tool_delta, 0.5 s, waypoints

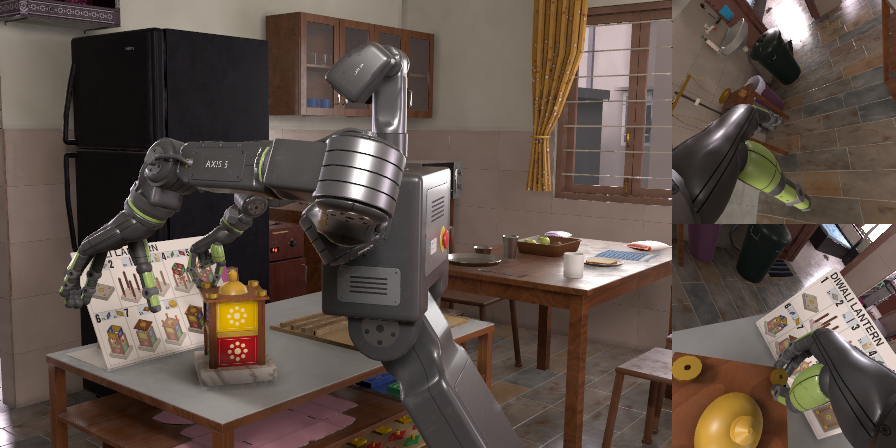R -302 366 1792, 0 100 0, -99 0 13, 16, tips 14 31 124, 24 63 125, 6 61 125, -10 42 57, -22 41 51. L -308 248 1076, 0 100 0, 95 1 -31, 96, tips 15 12 123, 21 -106 124, 4 -106 125, -13 -107 122, -28 -104 102. Base. Camera 574, 0 12 99, 100 -1 0

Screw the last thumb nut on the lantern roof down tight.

R500500500500500610484t503515496i499491498m500494498r499501499l500500500 L500500500 B500500500
